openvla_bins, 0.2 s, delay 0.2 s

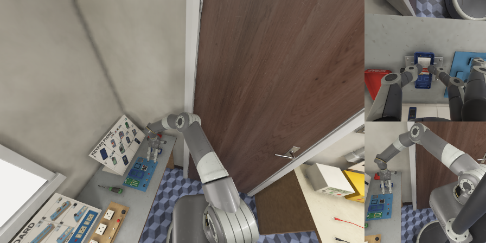R -225 252 1089, 0 71 71, -26 68 -68, 11, tips 0 -19 176, 30 114 166, 0 16 178, -30 114 166. Base. Camera 1001, 0 -70 -71

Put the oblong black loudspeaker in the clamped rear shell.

128 128 128 128 128 128 26 128 128 128 128 129 127 128 128 128 128 129 127 128 128 128
